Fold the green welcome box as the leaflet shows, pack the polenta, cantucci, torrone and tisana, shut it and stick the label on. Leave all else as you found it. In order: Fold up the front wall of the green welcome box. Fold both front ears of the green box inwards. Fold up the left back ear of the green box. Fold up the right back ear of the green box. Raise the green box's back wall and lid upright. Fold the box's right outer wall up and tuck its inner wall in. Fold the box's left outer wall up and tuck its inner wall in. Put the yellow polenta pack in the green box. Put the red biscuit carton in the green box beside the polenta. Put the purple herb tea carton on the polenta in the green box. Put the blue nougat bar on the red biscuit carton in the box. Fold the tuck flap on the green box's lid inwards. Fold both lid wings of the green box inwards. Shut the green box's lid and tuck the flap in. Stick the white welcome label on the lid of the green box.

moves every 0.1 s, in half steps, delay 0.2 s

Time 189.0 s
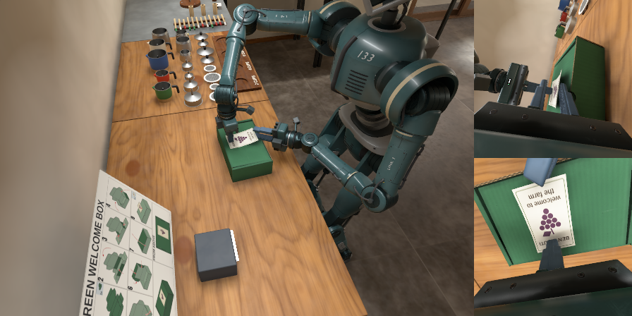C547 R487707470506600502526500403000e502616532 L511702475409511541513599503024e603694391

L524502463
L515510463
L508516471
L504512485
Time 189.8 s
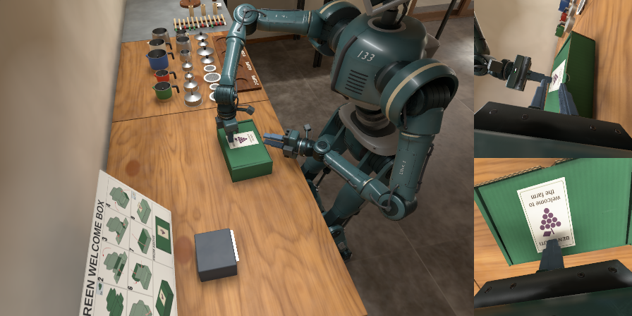C547 R487707470506600502526500403000e502616532 L519703467410509542512599504024e612691383

R537506511
R539506512
R539506512
R540506513
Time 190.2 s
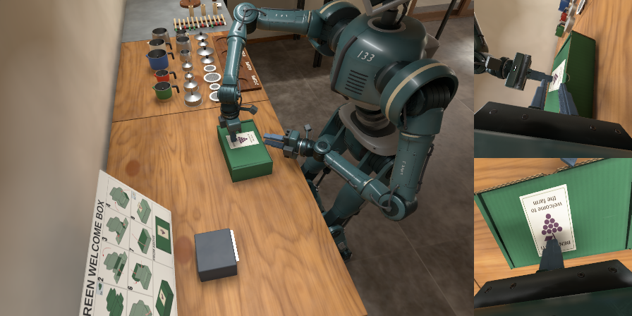C547 R491707471506600502526500403000e502616533 L519703467409509541512599504023e612691383

R542506513
R541506511
R541506511
R539506512e502490508
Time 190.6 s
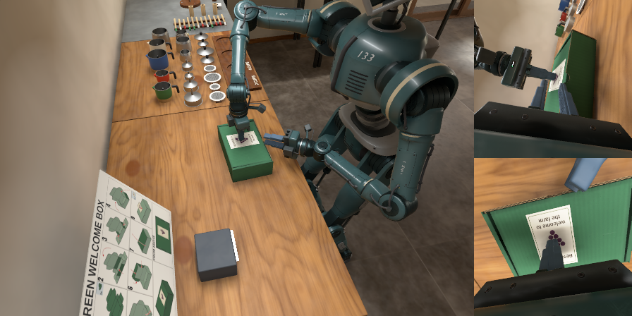C547 R498707473506600502526500403000e503615536 L520703467409509541512599504023e612691383

R538506513
R537504511
R524504508
hold
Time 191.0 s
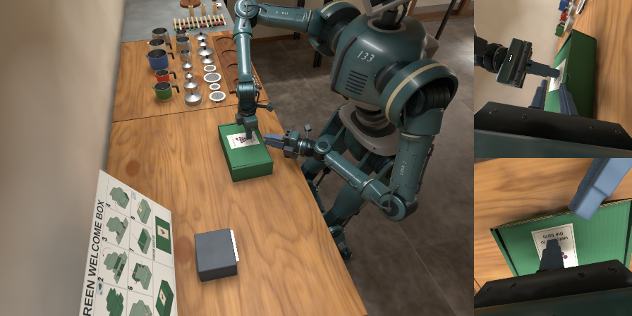C547 R506707475505600502526500403000e503613537 L520703467409510541512599504023e612692383

R503504501
hold
R501498502501500497540 L496504497499500498517
R498470505 L497492495
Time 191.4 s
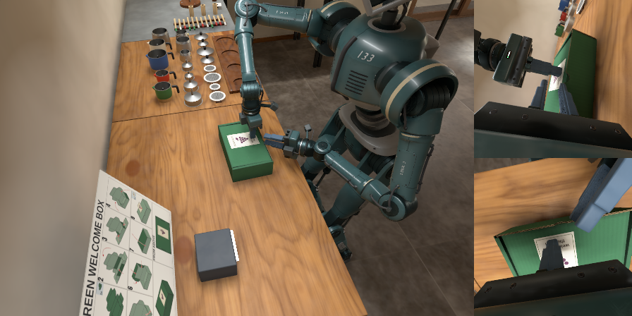C547 R509707476506600502526500403000e503613538 L520703467409510541512599504024e612692383

R490436512500500500500 L500482491
R479430538499500503500 L508474476498498496500
R468444565500500504500 L517462462500498496500
R462456581500500504500 L524458450502500495500
